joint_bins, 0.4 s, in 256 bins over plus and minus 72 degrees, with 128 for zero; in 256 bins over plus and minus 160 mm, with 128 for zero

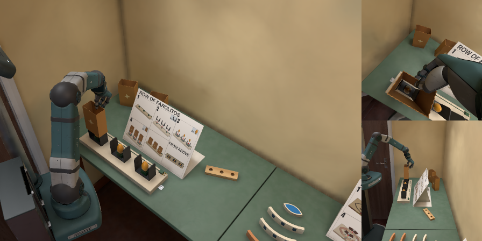R joints -57 25 100 36 42, 335 479 247, -42 9 -90, 86 34 -37, 1, tips 15 36 124, 23 51 125, 6 52 125. Torso joints 688. Base. Camera 42 -846 1451, 35 61 -70, 88 -48 2

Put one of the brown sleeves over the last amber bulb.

128 130 130 124 129 0 128 128 128 128 128 128 128 128 128 128 128 128 128
